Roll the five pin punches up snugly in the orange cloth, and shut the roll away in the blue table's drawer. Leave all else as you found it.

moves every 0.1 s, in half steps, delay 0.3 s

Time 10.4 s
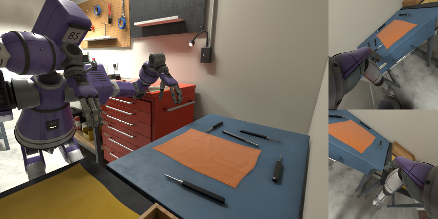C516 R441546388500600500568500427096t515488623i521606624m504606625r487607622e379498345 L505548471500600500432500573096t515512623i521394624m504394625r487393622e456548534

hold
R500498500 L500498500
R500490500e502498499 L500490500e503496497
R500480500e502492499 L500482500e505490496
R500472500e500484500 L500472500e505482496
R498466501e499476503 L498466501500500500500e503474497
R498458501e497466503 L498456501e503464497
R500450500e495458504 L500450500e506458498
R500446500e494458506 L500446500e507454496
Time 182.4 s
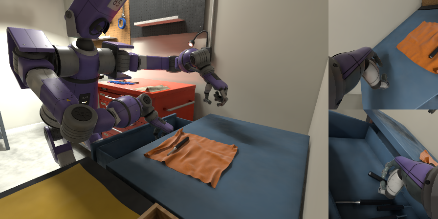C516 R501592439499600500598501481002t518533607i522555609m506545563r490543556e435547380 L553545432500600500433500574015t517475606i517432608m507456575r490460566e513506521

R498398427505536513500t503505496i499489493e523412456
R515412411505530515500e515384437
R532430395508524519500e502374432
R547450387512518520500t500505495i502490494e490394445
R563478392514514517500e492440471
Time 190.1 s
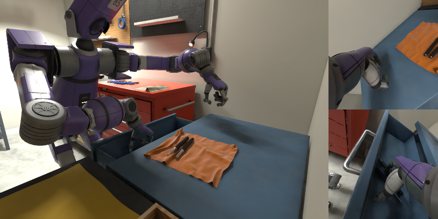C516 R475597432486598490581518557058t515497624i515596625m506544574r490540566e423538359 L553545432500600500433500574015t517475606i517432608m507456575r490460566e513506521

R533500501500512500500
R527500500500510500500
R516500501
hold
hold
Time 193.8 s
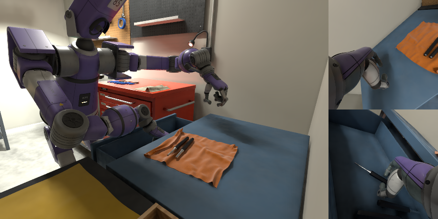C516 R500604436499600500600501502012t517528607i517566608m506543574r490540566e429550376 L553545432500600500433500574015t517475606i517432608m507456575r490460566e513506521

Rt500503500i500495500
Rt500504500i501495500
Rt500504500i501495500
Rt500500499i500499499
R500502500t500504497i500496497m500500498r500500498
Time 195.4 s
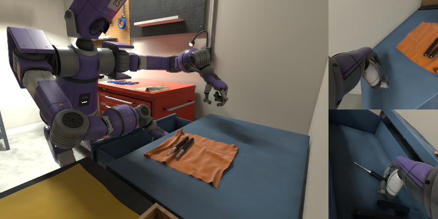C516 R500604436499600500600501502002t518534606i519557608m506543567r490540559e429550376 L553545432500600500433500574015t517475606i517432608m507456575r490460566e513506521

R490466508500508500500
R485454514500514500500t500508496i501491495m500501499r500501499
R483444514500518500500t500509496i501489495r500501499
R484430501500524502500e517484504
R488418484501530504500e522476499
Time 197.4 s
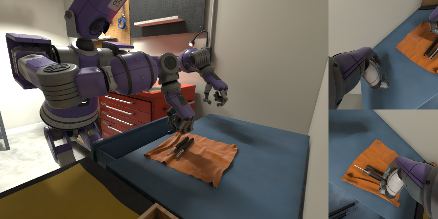C516 R513558389474595517579531447002t518534607i519556609m506545562r490543556e438515362 L553545432500600500433500574015t517475606i517432608m507456575r490460566e513506521

hold
R502504500
hold
hold
R503506495503504497500
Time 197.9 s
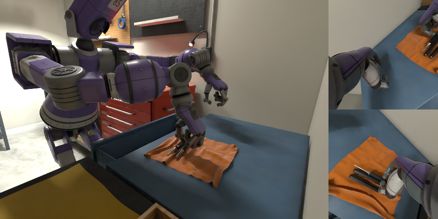C516 R518564380471594519579535449002t518534607i519556609m506545562r490543556e439516365 L553545432500600500433500574015t517475606i517432608m507456575r490460566e513506521

R506514489509506494500
R505520485511506494500
R504520489509504494500
R503516495
R502516500
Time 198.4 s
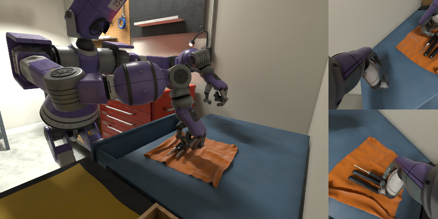C516 R519566380473594522578534448002t518534607i519556609m506545562r490543556e439518364 L553545432500600500433500574015t517475606i517432608m507456575r490460566e513506521

hold
Rt501510495i502489494
hold
hold
Rt501509495i502491494m500499501
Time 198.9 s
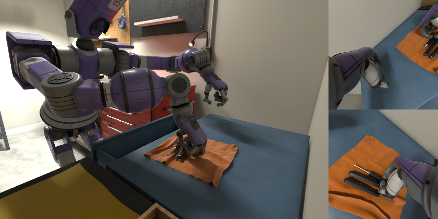C516 R519570378476594526578534448002t518534606i519556609m506545562r490543556e437521364 L553545432500600500433500574015t517475606i517432608m507456575r490460566e513506521

Rt500504497i501498496m500499505r500499504
Rt500497499i500506498m500497508r500499505
Rt500493501i499510499m500499507r500497507
Rt499492502i498510500r500498507
Ri498509501m500501505r500499505
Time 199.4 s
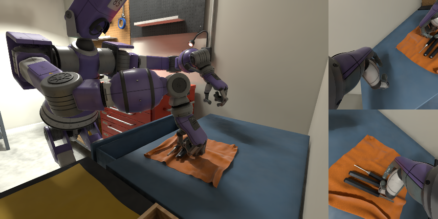C516 R519570378476594526578534448001t518534606i519556609m506544564r490543557e437521364 L553545432500600500433500574015t517475606i517432608m507456575r490460566e513506521

Rt500498500i499506501
R500502498i499505501
R500500498t500501499
R500492498i499503501
R500484500t500501500
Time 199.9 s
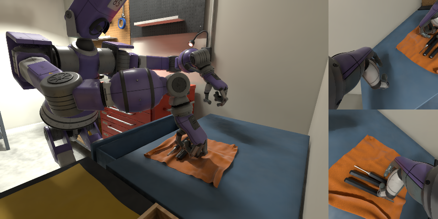C516 R519570379476594526579534448014t517527607i517566607m506543574r490540566e437521364 L553545432500600500433500574015t517475606i517432608m507456575r490460566e513506521

R498476502i500499501
R497470505i500497500e499480494
R495460505i501496500
R495462505
R497478503
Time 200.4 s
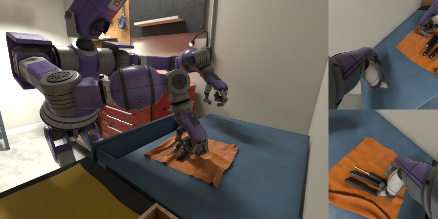C516 R519567379476594526578534448014t517528606i517570608m506544575r490540566e437519363 L553545432500600500433500574015t517475606i517432608m507456575r490460566e513506521

hold
hold
hold
R487498515499496496500i500501500
R469498535498492492500
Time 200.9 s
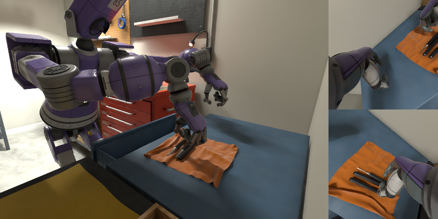C516 R518560379476594526578534448012t518528607i518566608m506544575r490540566e437516362 L553545432500600500433500574015t517475606i517432608m507456575r490460566e513506521

R450498560497488488500
R433496580497482484500t500499500e458520466
R424494592498478482500e456520469
R417496600500476480500e462522477
R414502605502472479500e466528485
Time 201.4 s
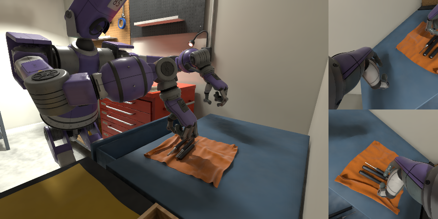C516 R511560388481596523584528453013t517528606i518567608m506544575r490540566e433518358 L553545432500600500433500574015t517475606i517432608m507456575r490460566e513506521

R420512601504470479500e472534492
R432534594508462482500
R449558587513456485500
R466574571516454488500
R475584565518454490500
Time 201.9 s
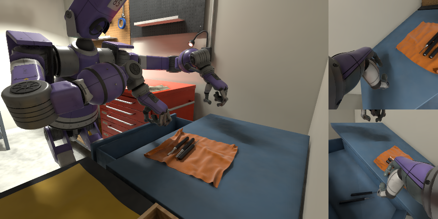C516 R491561414495598520596510475013t517527607i518567608m506544575r490540566e423525353 L553545432500600500433500574015t517475606i517432608m507456575r490460566e513506521

R481584555517458492500e469544509
R482578547515464495500
R481572537510478498500
R479566527504490499500
R481552518502496500500
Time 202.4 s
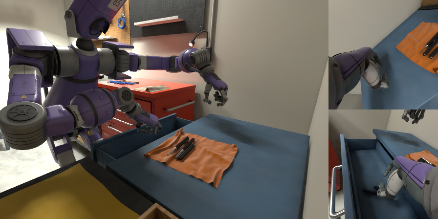C516 R483580431494595530599502514013t517527607i518567608m506544575r490540566e414539354 L553545432500600500433500574015t517475606i517432608m507456575r490460566e513506521

R484540512
R493522506
hold
hold
hold
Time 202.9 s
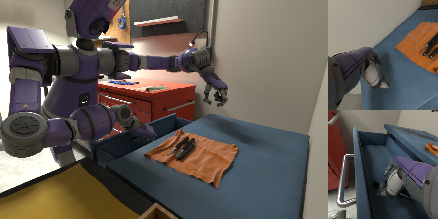C516 R479594437492594533597501522013t517527607i518567608m506544575r490540566e410547358 L553545432500600500433500574015t517475606i517432608m507456575r490460566e513506521

R498516500
R498532500
R498536500
R500530498
R500518500
hold
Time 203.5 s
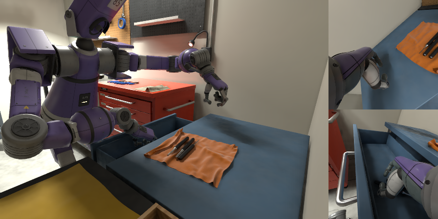C516 R478597437492594533597501522013t517527607i518567608m506544575r490540566e409549359 L553545432500600500433500574015t517475606i517432608m507456575r490460566e513506521

R500500500
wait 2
R500504500
R500510500
R500512500
R500512500e502500500
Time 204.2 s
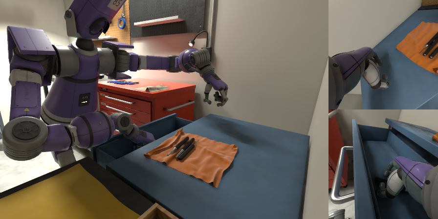C516 R478601437492594533597500522013t517527607i518567608m506544575r490540566e408551360 L553545432500600500433500574015t517475606i517432608m507456575r490460566e513506521

R500512500
R500500500
hold
hold
hold
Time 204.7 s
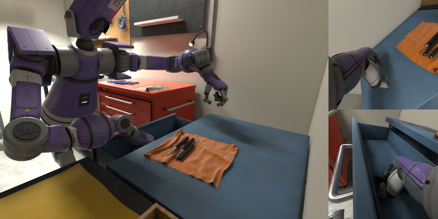C516 R478603437493594533597500522013t517527607i518567608m506544575r490540565e408551360 L553545432500600500433500574015t517475606i517432608m507456575r490460566e513506521

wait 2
R500500500498500500500
R500500500487500497500
R500500500476500493500r500500501
R500502502480500494500
R500504500
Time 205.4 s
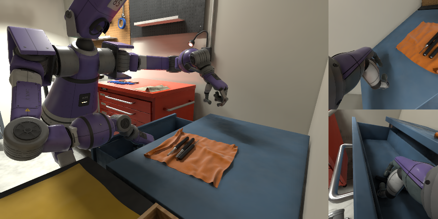C516 R478603437492594532598501522013t517527607i518567608m506544575r490540566e408551360 L553545432500600500433500574015t517475606i517432608m507456575r490460566e513506521

R500504500
Rr500500499
hold
hold
Rt500505500i500494500
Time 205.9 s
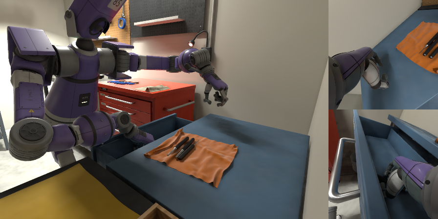C516 R478604437495598522598500522013t517527607i518567608m506544575r490540566e410552362 L553545432500600500433500574015t517475606i517432608m507456575r490460566e513506521

hold
Ri500494500
Rt500502500i501494500
Ri501494500
Rt500502500i501494499
Rt500500499i500498498
Rt501504497i501496496m500500497r500500498
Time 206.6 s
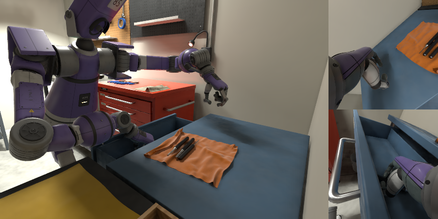C516 R478604437495598522598500522005t517532607i518560609m506544574r490540566e410552362 L553545432500600500433500574015t517475606i517432608m507456575r490460566e513506521

Rt501508495i501493495r500500497
Rm500500497r500500497
Rt500505498i501494498m500500497r500500497
Rt500506498i501493498m500500497r500500497
Rt500506497i501493497m500500497r500500497
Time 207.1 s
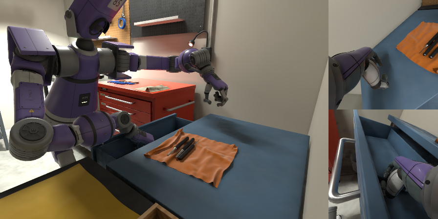C516 R478604437495598522597500522002t518533606i519557607m506544572r490540564e410552362 L553545432500600500433500574015t517475606i517432608m507456575r490460566e513506521

Rm500500497r500500497
hold
Rt501507496i502492496m500500497r500501498
hold
R500498500
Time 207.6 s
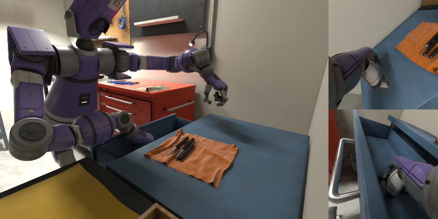C516 R478604437495598522597500522002t518534606i519556608m507544567r490540559e410552362 L553545432500600500433500574015t517475606i517432608m507456575r490460566e513506521

R500490500t500508496m500501498r500501499
R505476497500504500500
R512462489500512500500
R519450484500518500500i500491495m500500499r500501499
R522444479500524502500
R525430472500532502500
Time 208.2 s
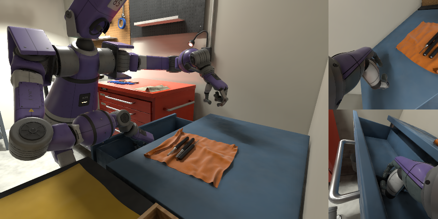C516 R479602437495598522598500521002t518534606i520556608m507545564r490542557e410552361 L553545432500600500433500574015t517475606i517432608m507456575r490460566e513506521

R521418467499540504500e526476496
R522402458499548506500e536468496
R523396454500554508500e545464500
R529400447502554510500e547462502
R539402434503550514500e547452500
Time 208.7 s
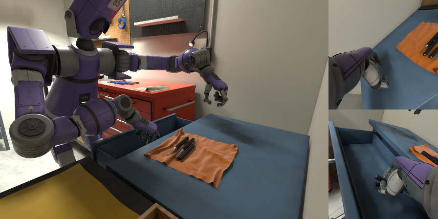C516 R484586430499597523600502497002t518534606i518557608m507545563r490543556e413548361 L553545432500600500433500574015t517475606i517432608m507456575r490460566e513506521

R554414421505542515500e540448495
R569432413505532515500e536448494
R584458416503522505500e530456498
R599482429497510495500e528468506
R603506447488502484500e523484513
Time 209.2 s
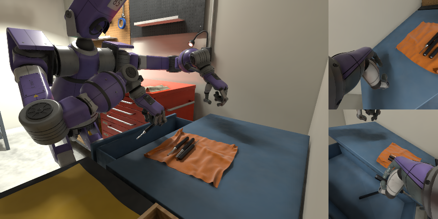C516 R493561415500597525588512454002t518534606i518557608m507545563r490543556e424537360 L553545432500600500433500574015t517475606i517432608m507456575r490460566e513506521

R592522464486496481500e520496516
R572528474488496482500
R540532485493496487500
R517528494
hold
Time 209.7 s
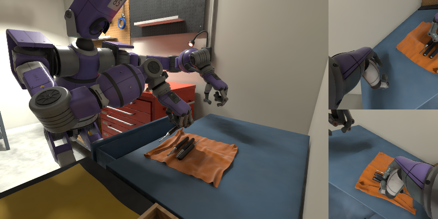C516 R517557398507597522584506446002t518534606i518557608m507545563r490543556e431530362 L553545432500600500433500574015t517475606i517432608m507456575r490460566e513506521

hold
hold
hold
R500508500493498504500
R502514502487496507500
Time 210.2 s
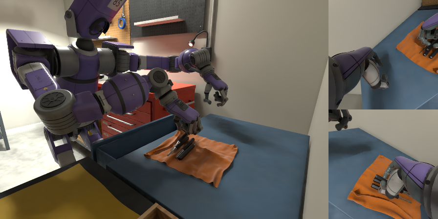C516 R523562396512597519585500448002t518534606i518557608m507545563r490543556e432533363 L553545432500600500433500574015t517475606i517432608m507456575r490460566e513506521

R503518503484496510500
R502518502485496507500
R502520500
R500518500
hold
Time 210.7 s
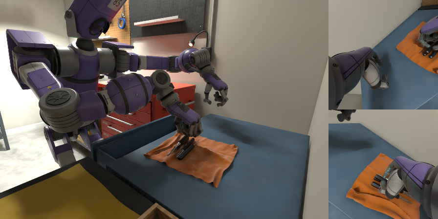C516 R523565396506599511586500450002t518534606i518557608m507545563r490543556e434532365 L553545432500600500433500574015t517475606i517432608m507456575r490460566e513506521

R500504500
R500500500
hold
Rt501506497i502493496
Rt500502499i500498499
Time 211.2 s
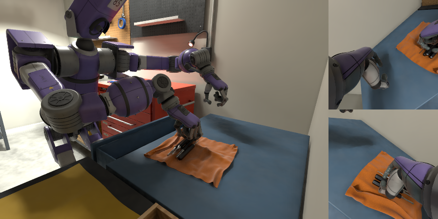C516 R523568396506599509587499450002t518534606i518557608m507545563r490543556e434533366 L553545432500600500433500574015t517475606i517432608m507456575r490460566e513506521

R500498500t500499500i500501500
R500492500t500498500
R500484500t500498500i500502500
R498476502t500497500i500503500
R497472503500500502500t500494500i499508499m500499504r500499504
R495464505t500496500m500498507r500498506
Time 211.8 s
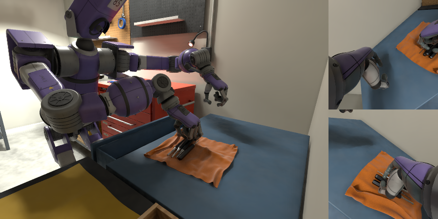C516 R523568396506599509587500450004t518533607i518558609m507545563r490543556e434533366 L553545432500600500433500574015t517475606i517432608m507456575r490460566e513506521

R495460505m500499509r500497507
R497472503r500499505e505482497
Rm500501504r500500504e501488496
hold
Rm500500502
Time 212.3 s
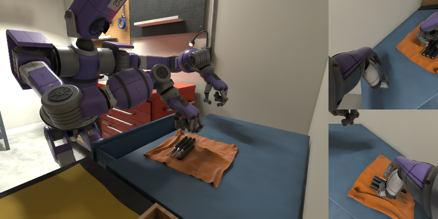C516 R522560397505599509587500450012t518527606i517565608m507543570r490541562e435529365 L553545432500600500433500574015t517475606i517432608m507456575r490460566e513506521

R497500503t499498500i499503500
R482500512498496500500t499496500i499504500
R464502524496492501500
R439502540495486503500i500502500
R418502555493482504500
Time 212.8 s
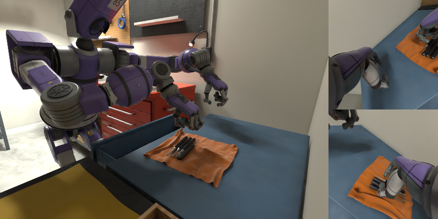C516 R522558397505599509587500450013t518527606i517567608m507543574r490541566e435528365 L553545432500600500433500574015t517475606i517432608m507456575r490460566e513506521

R402502566493476504500e478510484
R398508567491474506500e481508486
R404526566491464506500e477516489
R421548558493456504500e471526488
R450568544497450503500e462528484
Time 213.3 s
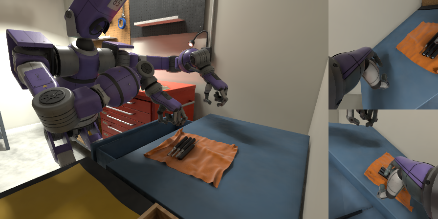C516 R505559408503600504593499462019t517523607i517570608m507543574r490541566e431531362 L553545432500600500433500574015t517475606i517432608m507456575r490460566e513506521

R473580528500448502500e457528483
R489582517502454502500e460526486
R494584511502460502500e465526491
R499578506500472500500e473524498
R502570500e480524504
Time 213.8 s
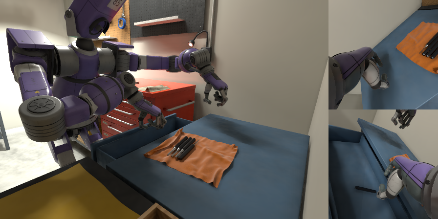C516 R488571421500600499600500500019t517523607i517570608m507543574r490541566e423537358 L553545432500600500433500574015t517475606i517432608m507456575r490460566e513506521

R503558497502496500500
R503544497
R503524497
hold
R500500500
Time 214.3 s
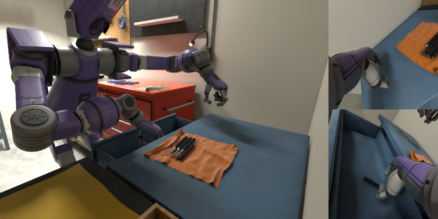C516 R488590422500600500598500520019t517523607i517570608m507543574r490541566e417543358 L553545432500600500433500574015t517475606i517432608m507456575r490460566e513506521

hold
R500502500
R500518500
R500534500
R500540500500502500500
R500534498
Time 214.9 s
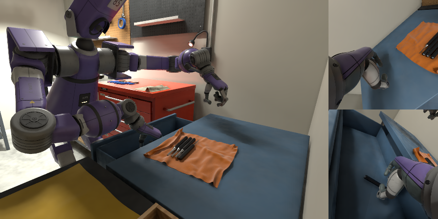C516 R488594422500600500598500520019t517523607i517570608m507543574r490541566e416544359 L553545432500600500433500574015t517475606i517432608m507456575r490460566e513506521

R500530498
R500524500
hold
hold
R500500500
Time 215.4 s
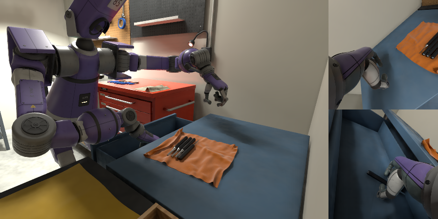C516 R488603422500600500598500519019t517523607i517570608m507543574r490541566e414548361 L553545432500600500433500574015t517475606i517432608m507456575r490460566e513506521

hold
Rt500503500i500497500
Rt500505500i500495500
Rt501505500
Ri501495500
Ri501495500
Rt500501500i501495500
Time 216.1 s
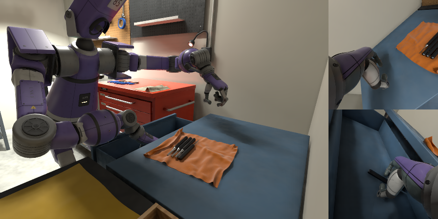C516 R488604422500600500598500519015t517526607i517568608m507543574r490541566e413549361 L553545432500600500433500574015t517475606i517432608m507456575r490460566e513506521

Rt500502500i501495500
Rt500503500i500495500
Rt500504500i500495500
Rt500504500i500501500
Rt500500499i500499499
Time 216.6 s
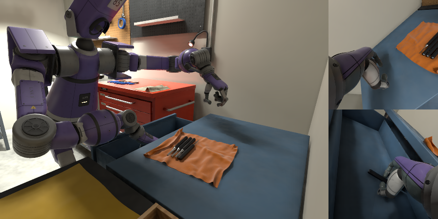C516 R488604422500600500598500519007t518530607i519560608m507543574r490541566e413549361 L553545432500600500433500574015t517475606i517432608m507456575r490460566e513506521

Rt500503497i501495497m500500498r500500499
Rt501506496i502491495m500500497r500500497
Rt501507497m500500497
Rt500503499i500496498m500500497r500500497
Rm500500497r500500497
